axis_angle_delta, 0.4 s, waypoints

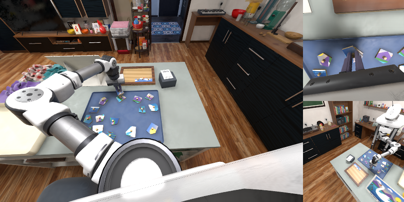R 787 107 71, 0 -1 -100, 1 -100 1, 10. Base. Camera 242 -16 611, 59 -13 -80, -21 -98 0

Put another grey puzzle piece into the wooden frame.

position: 6.9 -4.3 -0.1; rotation: 0.01 -0.01 1.00 34.2; gripper: 0.0
base: 0.0 0.0 0.0
